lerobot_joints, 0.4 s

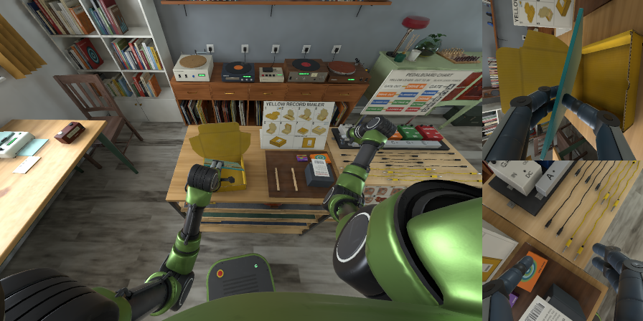R joints 46 34 80 25 -86 101, 553 -694 183, 6 -41 -91, -88 -45 15, 90, tips 0 -54 145, 12 53 147, -12 53 147. L joints -29 1 129 -4 -111 11, 521 12 225, 82 -25 -51, -49 13 -86, 0, tips 0 6 142, 12 -8 146, -12 -10 146. Torso joints 697. Base. Head -10 54. Camera 106 -15 833, 58 -10 -81, -17 -99 0
{"right_j1.pos": 46.1, "right_j2.pos": 34.5, "right_j3.pos": 79.9, "right_j4.pos": 25.1, "right_j5.pos": -85.7, "right_j6.pos": 101.2, "right_grip.pos": 71, "right_thumb_x.pos": 0.0, "right_thumb_y.pos": -53.9, "right_thumb_z.pos": 145.3, "right_index_x.pos": 11.5, "right_index_y.pos": 52.8, "right_index_z.pos": 146.6, "right_middle_x.pos": -11.5, "right_middle_y.pos": 52.6, "right_middle_z.pos": 146.7, "left_j1.pos": -29.2, "left_j2.pos": 1.3, "left_j3.pos": 129.4, "left_j4.pos": -3.9, "left_j5.pos": -111.4, "left_j6.pos": 11.0, "left_grip.pos": 0, "left_thumb_x.pos": 0.0, "left_thumb_y.pos": 6.1, "left_thumb_z.pos": 141.7, "left_index_x.pos": 11.5, "left_index_y.pos": -7.7, "left_index_z.pos": 146.3, "left_middle_x.pos": -11.5, "left_middle_y.pos": -10.4, "left_middle_z.pos": 145.7, "t1.pos": 697.1, "forward.pos": 0.0, "left.pos": 0.0, "turn_left.pos": 0.0, "pan.pos": -9.9, "tilt.pos": 53.9}

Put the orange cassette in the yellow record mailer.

{"right_j1.pos": 41.8, "right_j2.pos": 36.4, "right_j3.pos": 66.8, "right_j4.pos": 24.0, "right_j5.pos": -70.9, "right_j6.pos": 133.9, "right_grip.pos": 71, "right_thumb_x.pos": 0.0, "right_thumb_y.pos": -54.0, "right_thumb_z.pos": 145.2, "right_index_x.pos": 11.5, "right_index_y.pos": 52.9, "right_index_z.pos": 146.5, "right_middle_x.pos": -11.5, "right_middle_y.pos": 53.2, "right_middle_z.pos": 146.7, "left_j1.pos": -28.8, "left_j2.pos": -0.9, "left_j3.pos": 128.4, "left_j4.pos": -4.2, "left_j5.pos": -110.3, "left_j6.pos": 11.2, "left_grip.pos": 0, "left_thumb_x.pos": 0.0, "left_thumb_y.pos": -11.9, "left_thumb_z.pos": 132.7, "left_index_x.pos": 11.5, "left_index_y.pos": 19.3, "left_index_z.pos": 129.3, "left_middle_x.pos": -11.5, "left_middle_y.pos": 10.5, "left_middle_z.pos": 134.7, "t1.pos": 697.1, "forward.pos": 0.0, "left.pos": 0.0, "turn_left.pos": 0.0, "pan.pos": -9.9, "tilt.pos": 53.9}
